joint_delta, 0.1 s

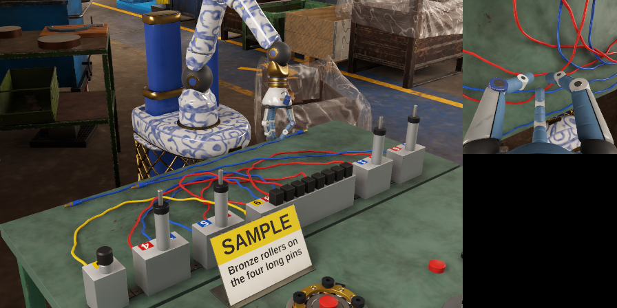R joints -38 11 -31 121 -11 41 160, 463 14 117, 19 -19 -96, -80 -59 -4, 23, tips 0 -20 147, 17 10 147, -17 10 147. Torso joints 506. Base. Camera 1649 -1074 764, -72 56 -40, 61 79 -1

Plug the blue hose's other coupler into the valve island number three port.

R527476466543479485511499i500500500m499500500 B500500500
